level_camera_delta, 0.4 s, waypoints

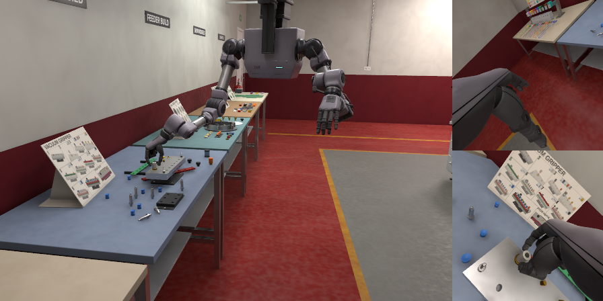R -343 504 1755, 0 100 0, -100 0 -7, 14, tips 15 26 124, 22 65 125, 5 45 63, -12 43 56, -28 40 51. L 397 279 1500, 0 100 0, 41 0 91, 96, tips 15 12 123, 26 -105 124, 5 -106 125, -16 -106 122, -40 -102 103. Base. Camera 615, 0 24 97, 100 -1 0

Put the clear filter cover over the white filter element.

R509456651500542500512t501490500i501511500m500498511r500497510l500498509 Li500500500m500500500 B500500500
